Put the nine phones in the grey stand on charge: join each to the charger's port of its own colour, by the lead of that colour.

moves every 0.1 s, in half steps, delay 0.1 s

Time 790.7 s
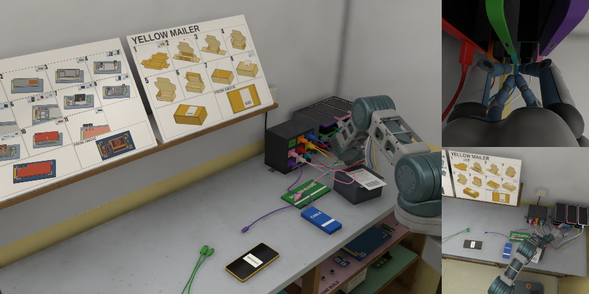C528 R626691641523514596571430493012t500478657i522500657m500509655r489500657e608626538

R484500512
R485500510
hold
hold
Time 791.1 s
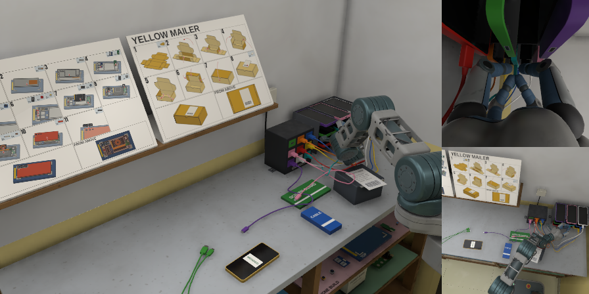C528 R625691642523514596571430493011t500478657i522500657m500509655r489500657e608627539

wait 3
R490498506t500501500i498500500m500515503r488500501
R493498504t500502500m500517503r486500501
R497500503m500519503r485500501
R506502498t500501500m500507501r489500500
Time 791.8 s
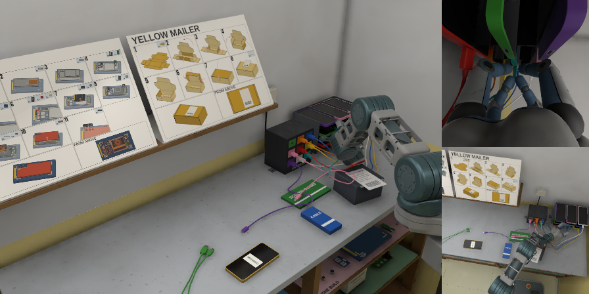C528 R624691642522513597571430493019t500479657i521500657m500517656r483500657e608626538

R507500496m500499500
R504500496m500496500r495500501
R500500494t500499500m500496500r497500502
R499500490499500501500m500498500r499500502
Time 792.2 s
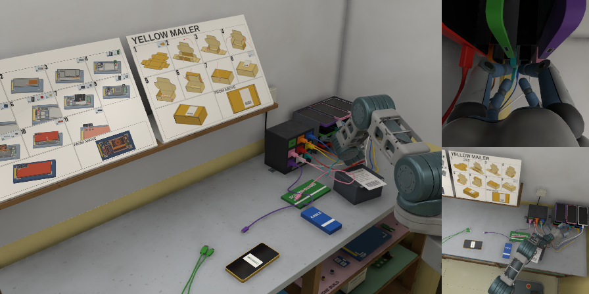C528 R625691642522513597571430494024t500480657i520500657m500523658r475500656e608626538

R494496481497500503500r501500502
R495492473495502507500r502500501
R497486463491502511500r502500501
R497478454488502513500r503500500
